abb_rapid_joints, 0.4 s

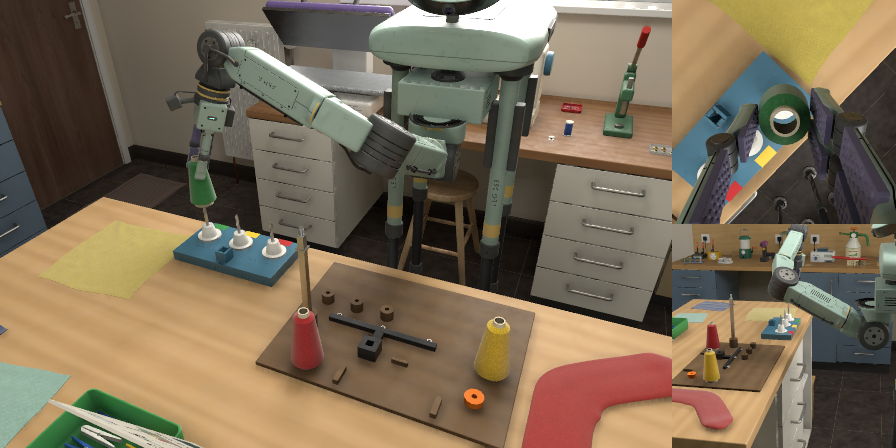R joints -3 114 66 89 78 99 -45, 597 -405 1098, 22 -24 -95, -74 -67 1, 39. Torso joints 603. Base. Camera 1388 294 1576, -76 -37 -53, -42 91 -3
MoveAbsJ [-3.0,114.1,66.2,89.3,78.4,98.6,-45.3], vmax, fine, tool0;
g_MoveTo 39.5;
Set_torso [603.4];
Set_base [0.0,0.0,0.0];

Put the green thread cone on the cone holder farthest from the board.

MoveAbsJ [-4.9,111.5,67.5,93.8,79.9,95.7,-46.6], vmax, fine, tool0;
g_MoveTo 30.2;
Set_base [0.1,-0.2,0.0];
